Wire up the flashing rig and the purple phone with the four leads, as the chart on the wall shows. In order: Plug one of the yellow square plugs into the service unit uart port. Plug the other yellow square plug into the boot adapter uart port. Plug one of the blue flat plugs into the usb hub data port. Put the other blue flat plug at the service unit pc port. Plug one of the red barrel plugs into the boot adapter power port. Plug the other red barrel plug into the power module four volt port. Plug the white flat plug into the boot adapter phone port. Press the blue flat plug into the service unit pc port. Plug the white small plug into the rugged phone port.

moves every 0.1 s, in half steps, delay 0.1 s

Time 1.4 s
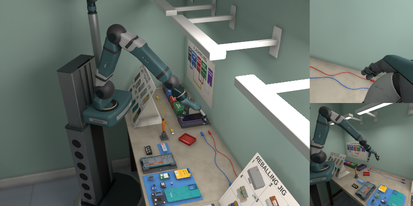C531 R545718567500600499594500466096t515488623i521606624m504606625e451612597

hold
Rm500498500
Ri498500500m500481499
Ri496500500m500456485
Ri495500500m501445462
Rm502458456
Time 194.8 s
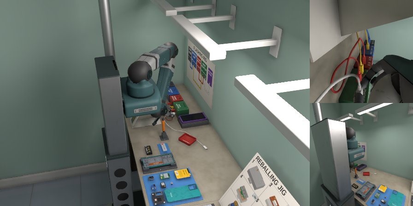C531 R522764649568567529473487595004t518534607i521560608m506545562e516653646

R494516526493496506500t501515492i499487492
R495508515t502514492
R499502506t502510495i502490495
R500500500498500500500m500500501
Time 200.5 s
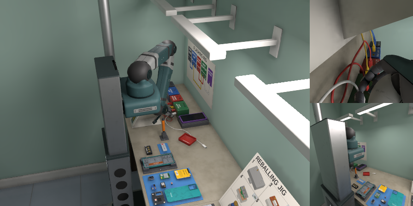C531 R522767652565571526475488596000t518536606i520553606m506543571e515650647

R516502508502502500500t503522486m500500497
R519502510i504481487m500500497
hold
R515504513502502501500i504481488m500500497
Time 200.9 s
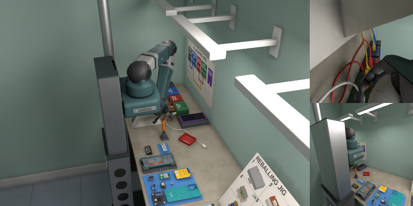C531 R523766652566571525476489596000t518536606i520552605m506544568e516650646

hold
Rm500500497
R513504511t502520487i503483490m500500499
R508502506502500501500t501511494i501493497m500500503
R503502505t500498499i499506501m500499507
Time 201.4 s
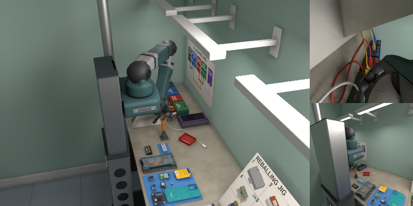C531 R523766652566571525476489596000t518537606i520553605m507543565e516650646

R499504504502498501500t499492502i498512503m500500509
R497502505t499490503i498513504
Ri497513504
R499498504t500497500i497509503
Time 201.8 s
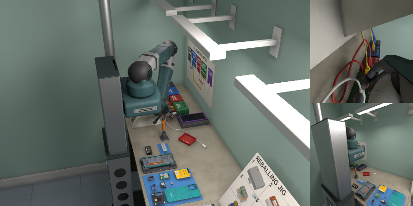C531 R523767652566571526475488596009t518529607i519563607m507543574e515651647

R499494502t500500499
R500488502t500501499i498504502
R504478501i500498500
R507470503500502500500i501495499
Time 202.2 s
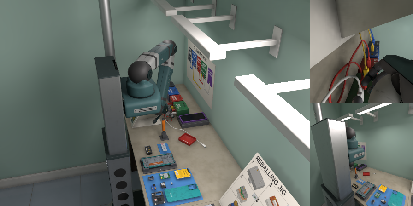C531 R523765652565571526475488596014t518528607i517570609m507543574e515648647

R506470501
R506478499
R504490499
R502498500500500500500
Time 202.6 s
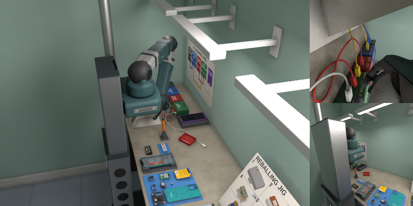C531 R524759653566571525476488596011t518529607i518565608m507543574e516643646

R500500500
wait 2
R492516502500498500500
R486534501500496502500
R488534501
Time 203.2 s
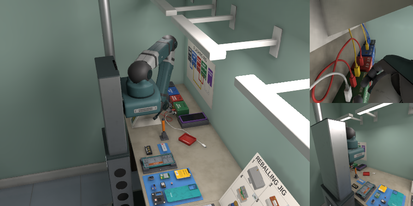C531 R523762653565571526475488596011t518529607i518565608m507543574e514646647

R494528499
R498516499
hold
hold
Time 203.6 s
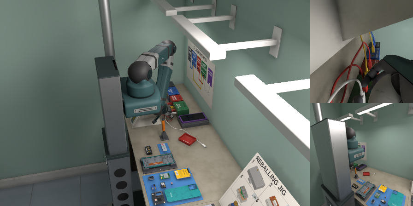C531 R521767653565571527474487596011t518529607i518565608m507543574e514650647

Rt500503500i500495500
R500500500
Ri501495500
Rt500503500i501494500
Ri501494500
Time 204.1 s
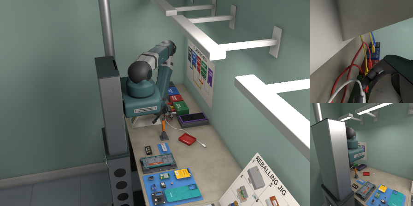C531 R521767653565572527474487596006t518531607i518560608m507543574e514650647

Rt500503500i500494500
Rt500503500i500494500
Rt500503500i501495499
Rt500503499i500499499
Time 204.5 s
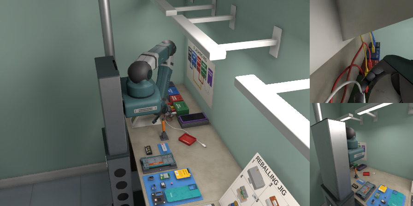C531 R521767653565572527474487596000t518535607i519553609m507543574e514650647

Rt500499499i500499499
Rt501506496i502492495m500500499
Rt502514492i503485490m500500497
Rt503519488i504481486
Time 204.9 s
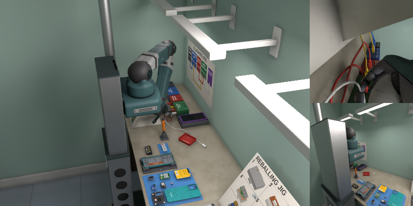C531 R521767653565572527474487596000t518536606i521551607m507543574e514650647

Rt502520487i502482485m500500497
Rt502517491i503485489m500500497
Rt501515492i503486491m500500497
Rt501517490i503485489m500500497
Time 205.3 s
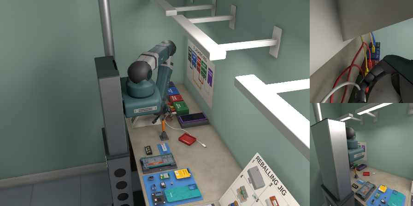C531 R521767653564572527474487596000t519539605i520548606m507544569e514650647

R506500501t502518489i504484488m500500497
R510502500500502500500t502519488i504483487m500500497
R511502502m500500497
R512500505502502500500t502520487i504483486
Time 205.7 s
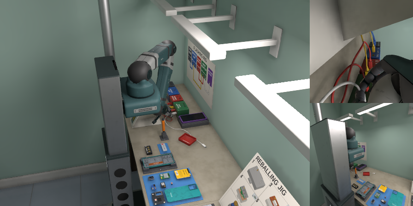C531 R522767652565572526475488596000t519539605i520548606m507544566e515651647

R514500507502502500500i504482486m500501498
R516502508500502500500t502521487
R519502510i504481486
R521502511502504501500m500501499
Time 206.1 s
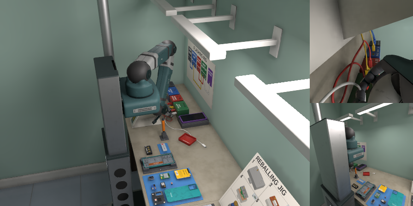C531 R522767652566571525476489596000t519541604i520550605m507545564e516650646

hold
R508502498500500502500 B500500500
Rt502518489
hold
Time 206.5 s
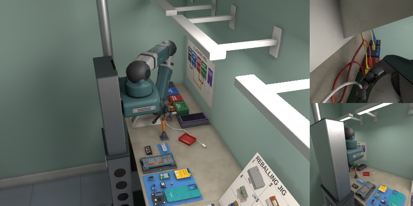C531 R522766651566571524476489596000t519544604i520553605m507545563e516650646

hold
R509502502
R509502504i504477487
R511504510503502503500t501508494i502485493m500499503
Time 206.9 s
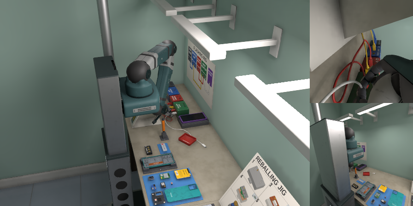C531 R522766651566571524476489597000t519544604i520553605m507545563e516650646

R512504516505502505500t499495500i499501500m500499506
R510504514505502505500t499487503i498511503m499499509
R505502513t499486504i498513505
Rt500485504i497515507m500500502
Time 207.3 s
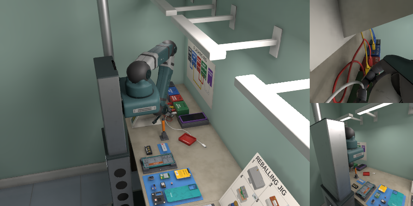C531 R523767651565571525477487597003t518534605i519559604m506544571e516651646

Rt500494501i497511505m500500502
R497496507500500502500t500499500i497509504m500499503
R499490506i497507504
R503482503i500500501
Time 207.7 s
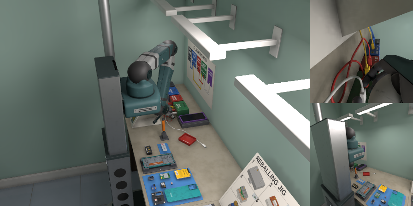C531 R523766653565572525477487596014t518528607i517570609m506543574e516649647

R504472501i501495499
R506470501500502500500i501494498
R506474501
R504486499
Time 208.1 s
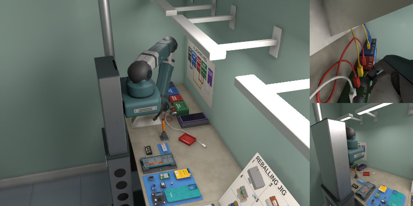C531 R524761653565572525478487597012t518528606i517566608m506543575e516643646

R501496498
hold
hold
R514484517499508513500
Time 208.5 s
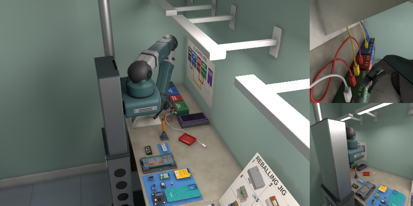C531 R524760653565572525478487597011t518528606i517566608m506543575e516642646

R527468537498516525500
R526462560497518530500
R515464583499512529500
R495474602501502520500
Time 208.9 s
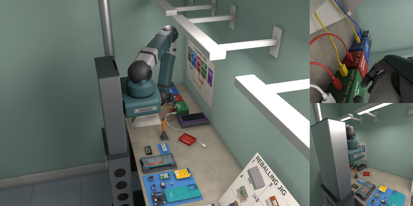C531 R529752668550585517492485599011t518528606i517565608m506543575e514624642

R477488610503494514500
R465498611504490509500
R460500610505488505500
R456502611507488504500
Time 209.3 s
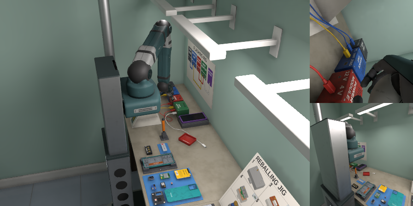C531 R523752690544587522487482597011t518528606i517565608m506543575e505621645

R454504611507488504500
R454506611505490505500
R456506609501490506500
R458510600497492507500
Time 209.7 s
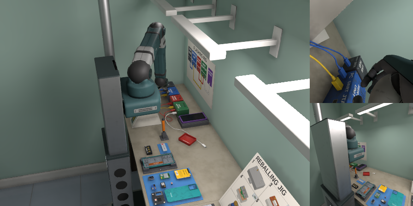C531 R513753717538588528480479596011t518528606i517565608m506543575e497626649

R460512592492494508500
R466516576484496510500
R473520558478498509500
R478520544473500508500
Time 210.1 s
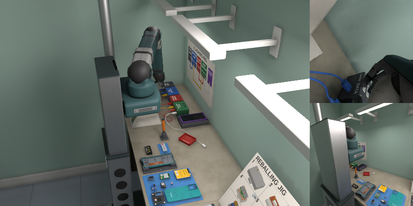C531 R506758732531594516479491597011t518528606i517565608m506543575e493633652

R483518533475500508500
R490510517485500506500
R495502505
hold
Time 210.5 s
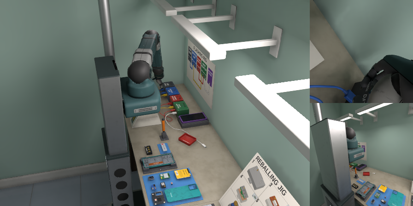C531 R505760735528596506479500598011t518528606i517565608m506543575e491637653

hold
R493514496
R488528493500498500500
R490530492
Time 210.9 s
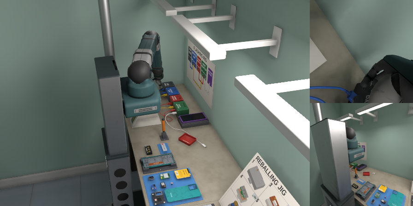C531 R503764734528596506478500598011t518528606i517565608m506543575e491639653

R493524496
R497522497
R500518498
R500512498
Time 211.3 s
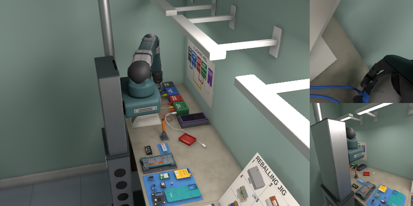C531 R502768733528596506478500598011t518529606i517565608m506543575e491643654

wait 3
Rt499500499
Rt500502500i501494500
Rt500502500
Rt500503501i501494500
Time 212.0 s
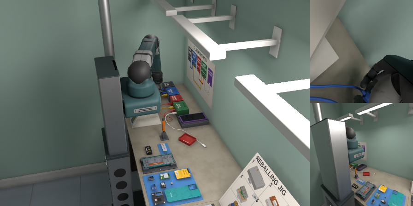C531 R502768733528596507478500598007t518530606i518561608m506543575e491644654

Rt500503500i501494499
Rt500503500i501494500
Rt500503500i500495500
Rt500503500i500495500
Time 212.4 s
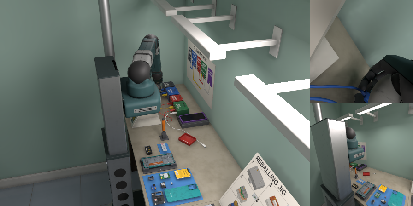C531 R502768733528596507478500598000t518534607i519555608m506543575e491644654

Rt500503500i500496499
Rt500503500i500500499
Rt500504500
Rt500504500
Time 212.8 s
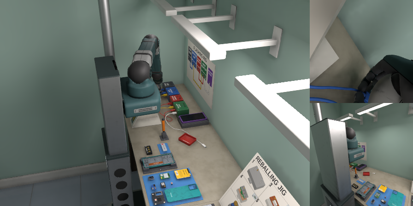C531 R502768733528596507478500598000t518537607i519555608m506543575e490644654

Rt500502500
Rt500506496i501493496m500500498
Rt501510493i502488493m500500497
Rm500500497
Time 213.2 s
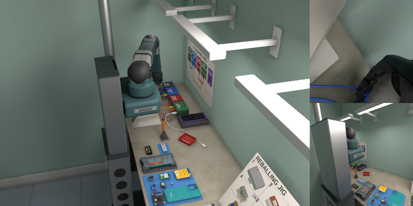C531 R502768733528596507478500598000t518539605i520552607m506543572e490644654

Ri502490495m500500497
Rm500500497
Rm500500497
R501498504t501511494i502490494m500500497
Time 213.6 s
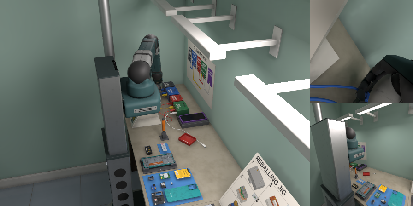C531 R502768733528596507478500598000t518540605i519551606m506543569e490644654

R502496510i502491495m500500497
R505496511t501513493i502489493m500500497
R508498508t501515491i503487491m500500497
R510500506t501517490i503485490m500500497
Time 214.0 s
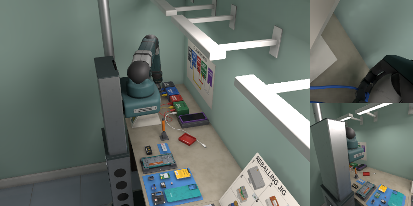C531 R502768735528596507478500598000t519540605i520550606m506543566e491644654

R509500504t502519488i504484488m500501498
R514498505500502500500t502520487i504483488
R516498507m500501499
R516498507t501517489i503485490
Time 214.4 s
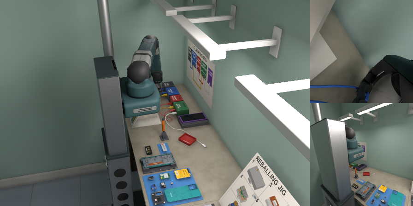C531 R503768735529596506478500597000t519541605i520549606m506544563e491645654

R516500507i503485489
R516500507502504501500m500500501
Rt502518489
Rt502519488i503484489
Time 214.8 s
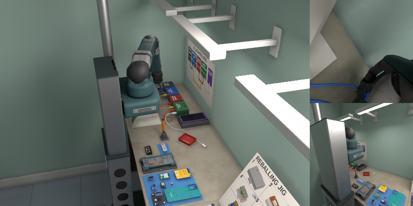C531 R503768735529595507478500597000t519541605i520549606m506545564e491644654

R512498505t501516490i502487491m500500501
R505498503500502502500t500506496i501498497m500499504
R500498500t499493501i499511501m500498508
R498498500t499488503i498515502m500499509
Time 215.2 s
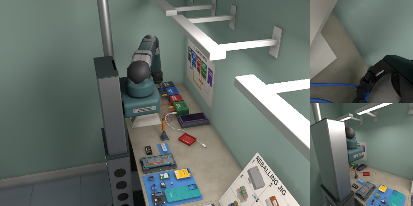C531 R503768734529595507478500597000t519541604i521552604m506543568e491644654

R497498503500502502500t498485504i496515503
R496496507t499492502i496514504m500501503
R492500502499500502500t499497500i497506502
R491496498i500500501
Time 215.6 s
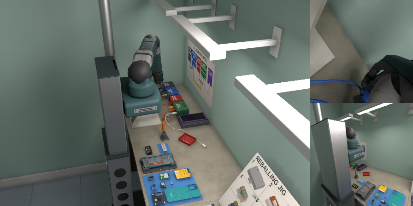C531 R503767734528596507478499598012t517529607i517569608m506543574e491643654

R494488499t500499499i501497500
R500476502
R506472501
R508470500500502500500
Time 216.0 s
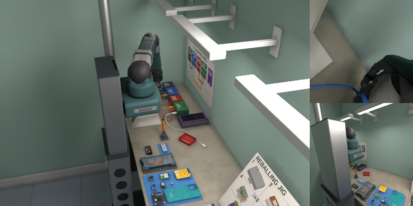C531 R503763735528596507478499598012t517528606i518566608m506543574e491639653

R506478499
R504490499t500501500
hold
R502500500
hold
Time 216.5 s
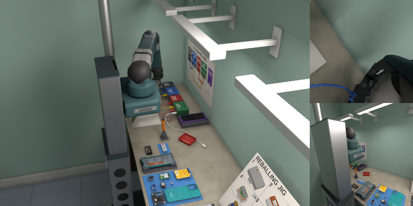C531 R504760735528596507479499598011t517529606i518566608m506544574e491637653

hold
hold
hold
R501500498
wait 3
R504488483492500500500
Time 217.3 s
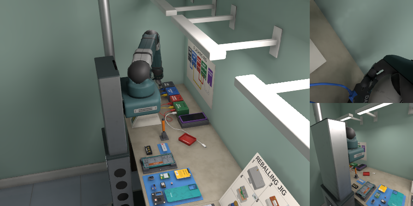C531 R504760734528596507479499598011t517529606i518566608m506544574e491637653

R508480465485500499500
R510486456483498498500
R512500456481496498500
R510512465484498500500
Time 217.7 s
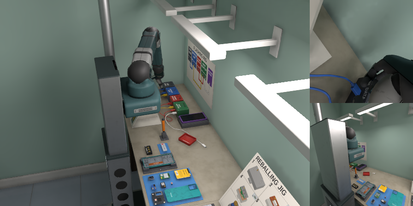C531 R506758725529596496477511597011t517529606i518566608m506544574e492631652

R508516473486500501500
R505510485
R503502495
hold
